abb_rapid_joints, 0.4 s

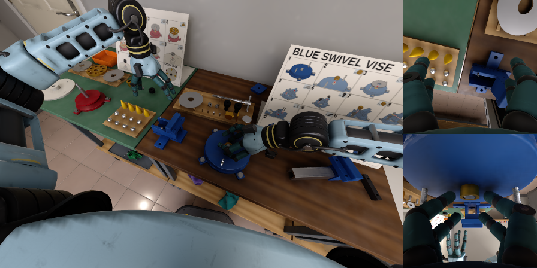R joints 108 59 -117 137 -90 30 88, 363 -26 61, 16 70 -70, -98 22 0, 39, tips 19 -28 131, 19 27 131, -19 22 130, -19 -22 130. L joints 98 54 -84 96 -83 103 -46, 488 261 129, -1 0 -100, 2 -100 0, 112, tips 19 66 131, 19 -66 131, -19 -66 131, -19 66 131. Torso joints 616. Base. Camera 123 14 454, 55 11 -83, 19 -98 0
T_ROB_R: MoveAbsJ [108.1,59.3,-116.9,137.4,-90.5,30.2,87.6], vmax, fine, tool0;
T_ROB_R: g_MoveTo 38.9;
T_ROB_R: Set_thumb [18.6,-27.7,130.9];
T_ROB_R: Set_index [18.6,27.3,131.1];
T_ROB_R: Set_middle [-18.6,21.8,130.0];
T_ROB_R: Set_ring [-18.6,-21.8,130.0];
T_ROB_L: MoveAbsJ [98.3,53.9,-84.0,95.8,-83.4,102.8,-46.2], vmax, fine, tool0;
T_ROB_L: g_MoveTo 111.7;
T_ROB_L: Set_thumb [18.6,66.1,131.0];
T_ROB_L: Set_index [18.6,-66.1,131.0];
T_ROB_L: Set_middle [-18.6,-66.1,131.0];
T_ROB_L: Set_ring [-18.6,66.1,131.0];
Set_torso [616.0];
Set_base [0.0,0.0,0.0];

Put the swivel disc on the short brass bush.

T_ROB_R: MoveAbsJ [108.1,59.4,-116.9,137.4,-90.5,30.1,87.5], vmax, fine, tool0;
T_ROB_R: g_MoveTo 38.6;
T_ROB_R: Set_thumb [18.6,-27.3,131.2];
T_ROB_R: Set_index [18.6,27.4,131.3];
T_ROB_R: Set_middle [-18.6,26.1,131.0];
T_ROB_R: Set_ring [-18.6,-26.1,131.0];
T_ROB_L: MoveAbsJ [95.1,34.6,-87.9,76.4,-87.3,95.5,-46.0], vmax, fine, tool0;
Set_base [-0.1,0.0,0.0];
